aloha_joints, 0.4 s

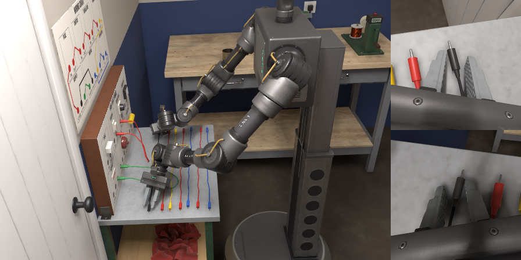R joints 36 10 -70 58 38 -91 -96, 590 -265 17, 28 -64 -71, -92 -40 0, 27. L joints 38 14 -64 63 -9 -92 -56, 591 267 18, 29 64 -71, 91 -41 1, 27. Torso joints 877. Base. Camera 357 1449 1128, 2 -84 -54, -100 0 -5
[0.669, 0.244, -1.123, 1.094, -0.155, -1.608, -0.985, 0.24, 0.635, 0.174, -1.217, 1.006, 0.655, -1.582, -1.674, 0.24, 0.877, 0.000, 0.000, 0.000]

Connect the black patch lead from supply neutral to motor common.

[0.670, 0.239, -1.128, 1.077, -0.153, -1.596, -0.982, 0.24, 0.633, 0.169, -1.210, 0.995, 0.650, -1.570, -1.671, 0.24, 0.877, 0.000, 0.000, 0.000]
